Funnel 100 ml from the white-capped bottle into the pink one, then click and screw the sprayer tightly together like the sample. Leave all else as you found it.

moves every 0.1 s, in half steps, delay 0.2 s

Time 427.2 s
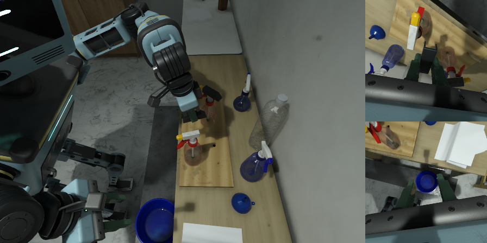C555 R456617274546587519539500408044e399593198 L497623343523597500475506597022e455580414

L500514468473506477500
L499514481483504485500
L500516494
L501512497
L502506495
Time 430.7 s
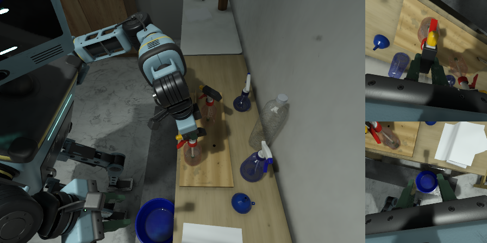C555 R456617274546587519539500408044e399593198 L496633334523597504479501598022e457584404

L502510499
L502502499
hold
hold
hold
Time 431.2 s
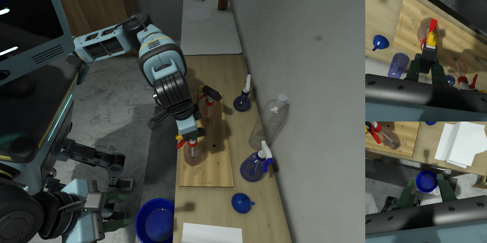C555 R456617274546587519539500408044e399593198 L496633334522597504479500598022e457584404

L500502500499500498524
hold
hold
hold
hold
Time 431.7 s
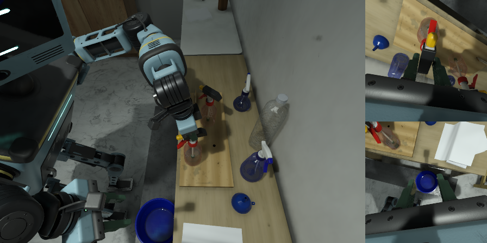C555 R456617274546587519539500408044e399593198 L496633334522597504479501598036e457584404

hold
hold
hold
hold
L501472502
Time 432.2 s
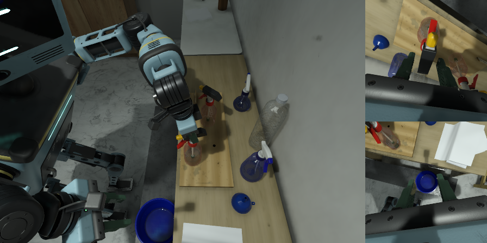C555 R456617274546587519539500408044e399593198 L496633334523597504479501598046e457584404

L498448505
L485440526
L468448552
L454462577
L443478593e474480599
